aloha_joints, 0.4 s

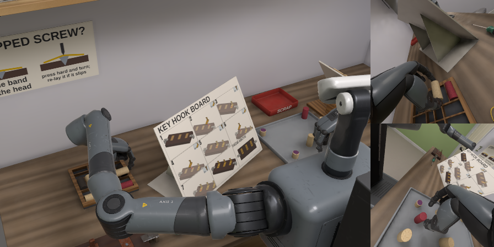R joints -15 66 26 131 109 -89 -50, 372 -318 854, -1 0 -100, 14 99 0, 20, tips 17 21 124, 26 72 125, 6 43 74, -13 40 66. L joints 45 71 -34 80 114 -82 -66, 587 360 835, 0 -1 -100, -19 98 -1, 29, tips 17 -15 124, 26 -75 125, 6 -45 63, -14 -43 57. Torso joints 517. Base. Camera -441 627 1793, 72 -35 -60, -43 -90 1
[0.783, 1.242, -0.593, 1.393, 1.982, -1.425, -1.157, 0.30, 0.017, -0.015, 0.124, 0.026, -0.075, 0.125, 0.006, -0.045, 0.063, -0.014, -0.043, 0.057, -0.270, 1.159, 0.452, 2.285, 1.899, -1.559, -0.880, 0.21, 0.017, 0.021, 0.124, 0.026, 0.072, 0.125, 0.006, 0.043, 0.074, -0.013, 0.040, 0.066, 0.517, 0.000, 0.000, 0.000]

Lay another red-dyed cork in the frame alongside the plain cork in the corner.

[0.764, 1.223, -0.607, 1.391, 1.954, -1.396, -1.161, 0.14, 0.019, -0.026, 0.123, 0.025, -0.064, 0.123, 0.006, -0.045, 0.063, -0.013, -0.043, 0.056, -0.296, 1.136, 0.399, 2.282, 1.842, -1.524, -0.919, 0.21, 0.016, 0.021, 0.124, 0.026, 0.071, 0.125, 0.006, 0.044, 0.074, -0.013, 0.040, 0.066, 0.517, 0.000, 0.000, 0.000]
